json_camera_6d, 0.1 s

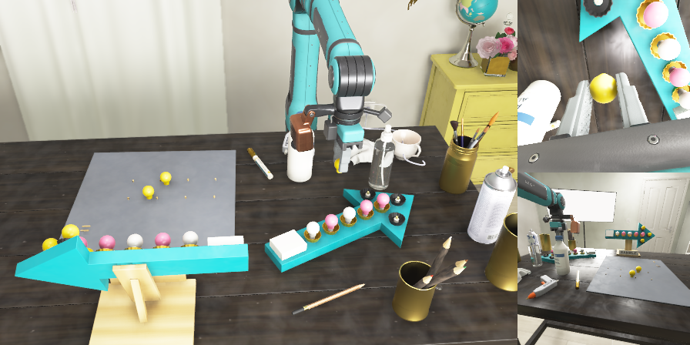R 193 -23 1197, 0 80 60, 19 59 -78, 27. Camera 834, 0 -80 -60
{"arm": {"position": [0.193, -0.023, 1.197], "rotation": [0.981, -0.114, 0.157, 0.194, 0.592, -0.782], "gripper": 0.027}}

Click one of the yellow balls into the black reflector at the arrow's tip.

{"arm": {"position": [0.272, -0.009, 1.196], "rotation": [0.981, -0.121, 0.152, 0.195, 0.590, -0.784], "gripper": 0.021}}
